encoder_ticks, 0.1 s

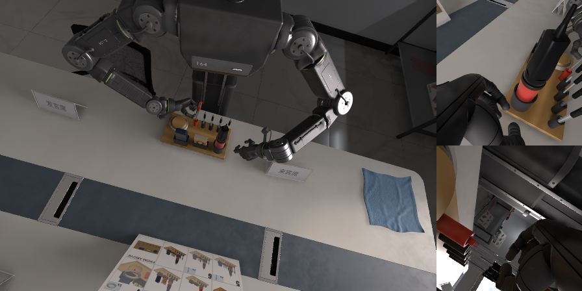R joints 5 62 -84 114 147 -33 134, 120 -61 118, 42 88 -23, -91 42 -2, 0, tips 15 29 90, 16 46 91, 6 36 57, -9 35 51, -18 34 46. L joints 13 55 -46 118 83 -70 4, 260 142 151, -69 -13 -71, -51 78 36, 11, tips 14 -23 90, 15 -56 91, 5 -36 62, -8 -33 56, -17 -33 50. Torso joints 829. Base. Camera 623 -45 935, -40 10 -91, -7 99 14
2101,2749,1098,3348,3719,1676,3568,0,15,29,90,16,46,91,6,36,57,-9,35,51,-18,34,46,2193,2673,1529,3392,2989,1254,2094,11,14,-23,90,15,-56,91,5,-36,62,-8,-33,56,-17,-33,50,829,0,0,2048

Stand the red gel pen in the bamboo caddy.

2099,2744,1100,3338,3720,1672,3563,0,15,32,89,16,44,90,6,37,57,-9,35,51,-18,34,46,2193,2673,1529,3392,2989,1254,2094,11,14,-23,91,15,-56,91,5,-36,62,-8,-33,56,-17,-33,50,829,0,0,2048
